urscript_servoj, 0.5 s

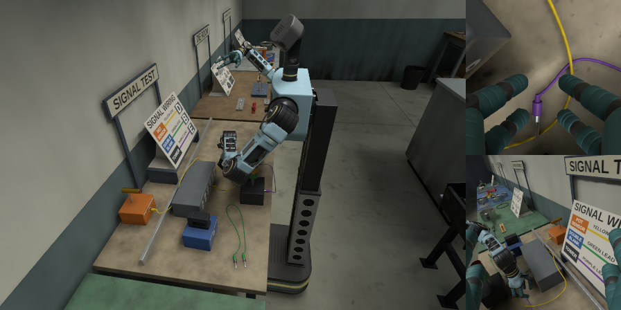R joints -4 60 44 100 -43 90 -128, 398 -367 543, 37 91 -16, 89 -40 -21, 112, tips 19 -66 131, 19 66 131, -19 66 131, -19 -66 131. L joints 37 19 -80 101 35 -84 127, 342 -11 68, 9 -8 -99, -65 -76 0, 26, tips 19 21 131, 19 -21 131, -19 -21 131, -19 21 131. Torso joints 894. Base. Camera 99 1082 973, 15 -79 -59, -98 -17 -3
servoj([-0.0691, 1.0418, 0.7689, 1.7506, -0.7505, 1.5707, -2.2341]) # right
rq_move(0) # right
set_thumb([0.019, -0.066, 0.131]) # right
set_index([0.019, 0.066, 0.131]) # right
set_middle([-0.019, 0.066, 0.131]) # right
set_ring([-0.019, -0.066, 0.131]) # right
servoj([0.6394, 0.3356, -1.3892, 1.7642, 0.6118, -1.4685, 2.2186]) # left
rq_move(196) # left
set_thumb([0.019, 0.021, 0.131]) # left
set_index([0.019, -0.021, 0.131]) # left
set_middle([-0.019, -0.021, 0.131]) # left
set_ring([-0.019, 0.021, 0.131]) # left
set_torso([0.894])
set_base([0.000, 0.000, 0.0000])

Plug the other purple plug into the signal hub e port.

servoj([0.5987, 0.3783, -1.4134, 1.7419, 0.5719, -1.3780, 2.1888]) # left
rq_move(195) # left
set_index([0.019, -0.020, 0.131]) # left
set_ring([-0.019, 0.022, 0.131]) # left
